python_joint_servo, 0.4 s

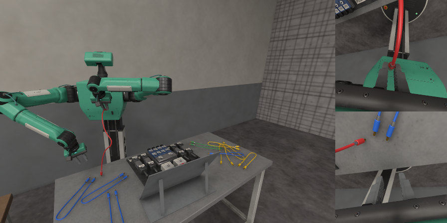R joints 95 25 -124 110 -70 55 -132, 411 -62 115, -37 14 -92, 34 -90 -27, 32. L joints 108 33 -89 121 -36 92 -91, 310 81 433, -58 1 -81, -1 -100 0, 13. Torso joints 782. Base. Camera 1312 412 706, -96 7 -29, 7 100 1
right.servo_j([1.665, 0.430, -2.170, 1.920, -1.218, 0.954, -2.308])
right.gripper.move(0.032)
left.servo_j([1.891, 0.569, -1.561, 2.118, -0.625, 1.600, -1.586])
left.gripper.move(0.013)
torso.move(0.782)
base.move(0.000, 0.000, 0.000)

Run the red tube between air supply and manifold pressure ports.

right.servo_j([1.701, 0.427, -2.199, 2.040, -1.490, 0.814, -2.295])
left.servo_j([1.877, 0.570, -1.573, 2.127, -0.646, 1.588, -1.590])
left.gripper.move(0.000)
torso.move(0.792)
